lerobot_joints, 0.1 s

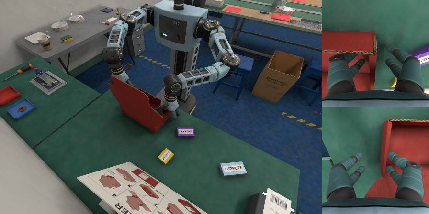R joints 100 -8 -110 30 -64 87 126, 599 -7 903, -1 4 -100, 0 100 4, 52, tips 19 -35 131, 19 34 131, -19 34 131, -19 -34 131. L joints 77 47 -78 84 -104 85 126, 569 264 830, 14 0 -99, 0 100 0, 51, tips 19 34 131, 19 -34 131, -19 -34 131, -19 33 131. Torso joints 602. Base. Camera 968 498 1489, -51 -36 -78, -56 83 -1
{"right_j1.pos": 99.7, "right_j2.pos": -7.7, "right_j3.pos": -110.4, "right_j4.pos": 30.2, "right_j5.pos": -64.4, "right_j6.pos": 86.9, "right_j7.pos": 125.8, "right_grip.pos": 47, "right_thumb_x.pos": 18.7, "right_thumb_y.pos": -34.5, "right_thumb_z.pos": 131.1, "right_index_x.pos": 18.6, "right_index_y.pos": 34.1, "right_index_z.pos": 131.3, "right_middle_x.pos": -18.6, "right_middle_y.pos": 33.8, "right_middle_z.pos": 131.2, "right_ring_x.pos": -18.6, "right_ring_y.pos": -34.2, "right_ring_z.pos": 130.9, "left_j1.pos": 76.7, "left_j2.pos": 47.1, "left_j3.pos": -78.0, "left_j4.pos": 84.2, "left_j5.pos": -104.2, "left_j6.pos": 84.9, "left_j7.pos": 126.1, "left_grip.pos": 46, "left_thumb_x.pos": 18.6, "left_thumb_y.pos": 33.5, "left_thumb_z.pos": 131.2, "left_index_x.pos": 18.6, "left_index_y.pos": -33.8, "left_index_z.pos": 130.9, "left_middle_x.pos": -18.6, "left_middle_y.pos": -34.5, "left_middle_z.pos": 131.2, "left_ring_x.pos": -18.6, "left_ring_y.pos": 33.3, "left_ring_z.pos": 131.1, "t1.pos": 602.4, "forward.pos": 0.0, "left.pos": 0.0, "turn_left.pos": 0.0}

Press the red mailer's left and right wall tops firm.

{"right_j1.pos": 99.3, "right_j2.pos": -9.0, "right_j3.pos": -110.6, "right_j4.pos": 28.2, "right_j5.pos": -64.7, "right_j6.pos": 86.8, "right_j7.pos": 125.1, "right_grip.pos": 47, "right_thumb_x.pos": 18.7, "right_thumb_y.pos": -34.3, "right_thumb_z.pos": 131.1, "right_index_x.pos": 18.6, "right_index_y.pos": 34.5, "right_index_z.pos": 131.3, "right_middle_x.pos": -18.6, "right_middle_y.pos": 33.4, "right_middle_z.pos": 131.1, "right_ring_x.pos": -18.6, "right_ring_y.pos": -33.9, "right_ring_z.pos": 130.9, "left_j1.pos": 76.8, "left_j2.pos": 46.9, "left_j3.pos": -77.9, "left_j4.pos": 84.1, "left_j5.pos": -104.1, "left_j6.pos": 85.1, "left_j7.pos": 126.1, "left_grip.pos": 46, "left_thumb_x.pos": 18.6, "left_thumb_y.pos": 33.4, "left_thumb_z.pos": 131.4, "left_index_x.pos": 18.6, "left_index_y.pos": -33.7, "left_index_z.pos": 131.0, "left_middle_x.pos": -18.6, "left_middle_y.pos": -34.4, "left_middle_z.pos": 131.4, "left_ring_x.pos": -18.6, "left_ring_y.pos": 34.2, "left_ring_z.pos": 131.1, "t1.pos": 602.4, "forward.pos": 0.0, "left.pos": 0.0, "turn_left.pos": 0.0}
